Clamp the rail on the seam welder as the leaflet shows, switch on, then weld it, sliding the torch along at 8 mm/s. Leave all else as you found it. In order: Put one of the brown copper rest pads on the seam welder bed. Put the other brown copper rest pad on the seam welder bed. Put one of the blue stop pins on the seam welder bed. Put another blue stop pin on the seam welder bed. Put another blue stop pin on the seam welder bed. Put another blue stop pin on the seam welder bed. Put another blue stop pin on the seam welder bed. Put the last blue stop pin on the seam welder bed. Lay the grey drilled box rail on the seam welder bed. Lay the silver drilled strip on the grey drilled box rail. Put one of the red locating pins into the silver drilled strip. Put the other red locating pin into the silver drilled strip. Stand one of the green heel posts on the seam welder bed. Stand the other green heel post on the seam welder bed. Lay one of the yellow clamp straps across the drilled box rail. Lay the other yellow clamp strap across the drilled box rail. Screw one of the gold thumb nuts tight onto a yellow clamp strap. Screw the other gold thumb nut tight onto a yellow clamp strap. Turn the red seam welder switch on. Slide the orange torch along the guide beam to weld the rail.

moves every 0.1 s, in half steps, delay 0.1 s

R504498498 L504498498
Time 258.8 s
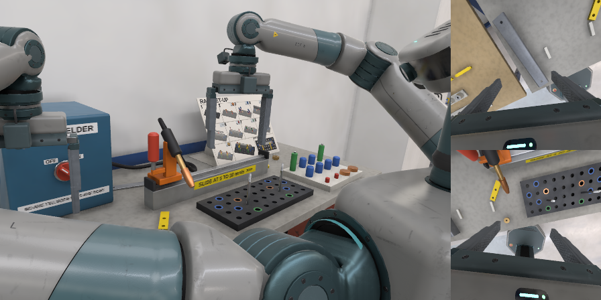C516 R510553441500600500591500541128e592501455 L420572374500600500591500541128e417532294

R504496498 L504494498
R502488499e496492500 L504488498e499488503
R502476499e496480500 L502476499e499478503
R502464499e496466500 L502464499e499464503
R504452498e496456500 L504452498e499454503
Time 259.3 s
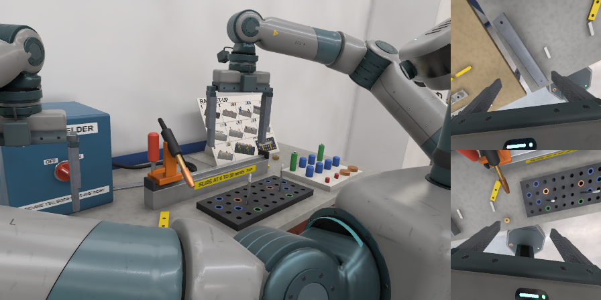C516 R510552441500600500591500541128e592499455 L420570374500600500591500541128e417531294

R504442498e496448500 L504440498e501444502
R504430498e496442497 L504428498e502436504
R504430498e495442498 L502428499e502436504
R504436498e495444498 L502434499e500438504
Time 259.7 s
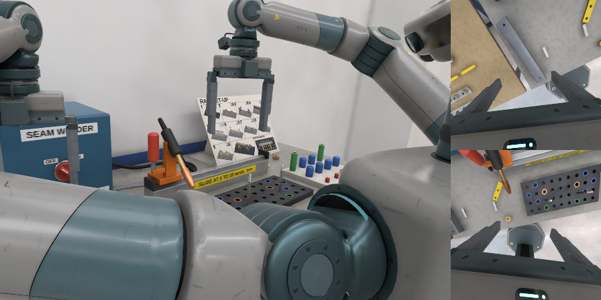C516 R510543441500600500591500541128e592491455 L420561374500600500591500541128e418522294

R504442498e496446500 L502442499e499442503
R502444499e496446500 L504444498e499442503
R502442499e496446500 L504442498e501442502
R504440498e496446500 L504440498e501442502
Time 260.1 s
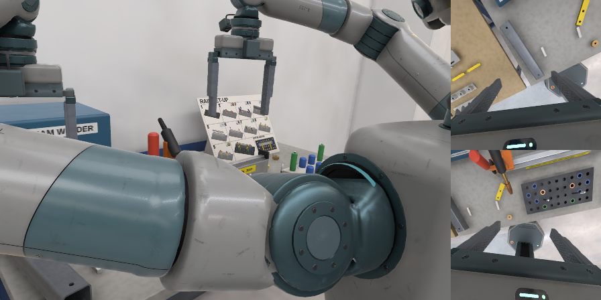C516 R510533441500600500591500541128e592481455 L420551374500600500591500541128e418512295

R504440498e496446500 L504438498e499442503
R504440498e496444500 L504438498e499440503
R504440498e496444500 L503440501e499440503
R504442498e496444500 L502440499e499440503
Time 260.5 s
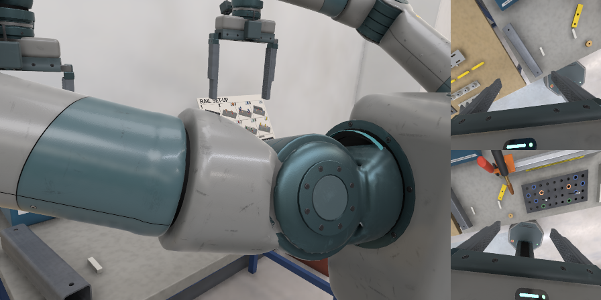C516 R510523441500600500591500541128e592472455 L420541374500600500591500541128e418503295

R504442498e496446500 L502442499e499442503
R504442500e496446500 L504442498e499442503
R504442498e496446500 L504442498e499442503
R504442498e496446500 L504440498e499442503
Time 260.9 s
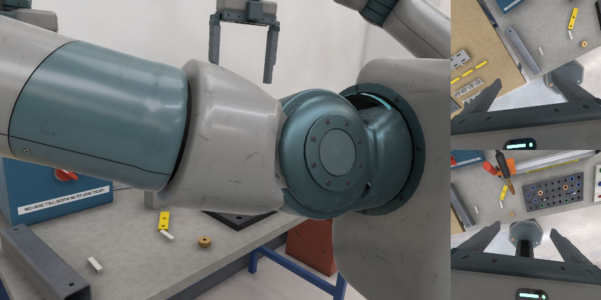C516 R510514441500600500591500541128e592462455 L420532374500600500591500541128e418493295

R504442498e496446500 L504440498e499442503
R504442498e496448500 L504442498e499442503
R504444498e496448500 L504442498e499444503
R504448498e496450502 L504446498e499446503
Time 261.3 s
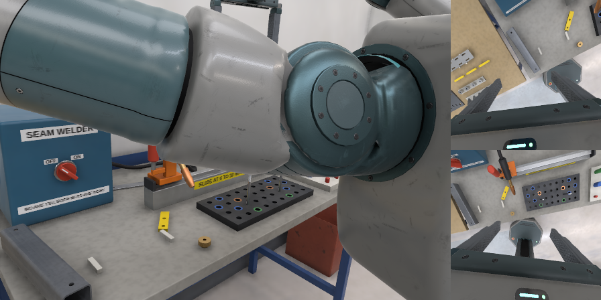C516 R510505441500600500591500541128e592453455 L420523374500600500591500541128e418484295

R504456498e495452504 L504454498e498450501
R504468500e495464504 L504468498e498462501
R503480501 L504480498
hold
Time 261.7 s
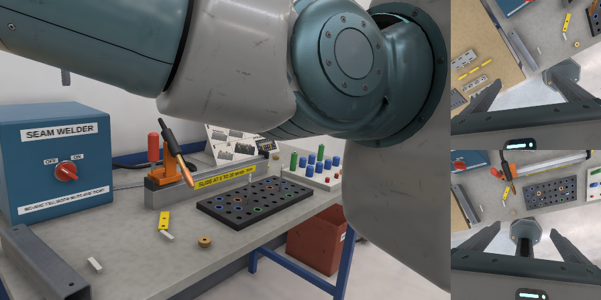C516 R510497441500600500591500541128e592445455 L420515374500600500591500541128e417476294

hold
hold
L504496500
hold
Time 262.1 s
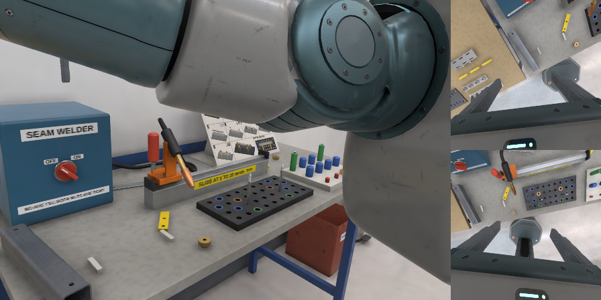C516 R510496441500600500591500541128e592444455 L420514374500600500591500541128e417475294

hold
B501498501
R504498498 B505492506
B511483515
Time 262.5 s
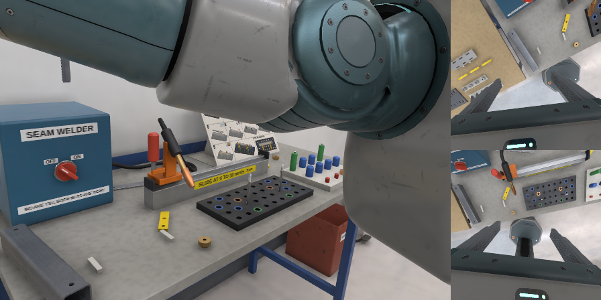C516 R509496441500600500591500541128e593444457 L421515374500600500591500542128e418475295

B517472524
B523462532
B529454538
B533449543
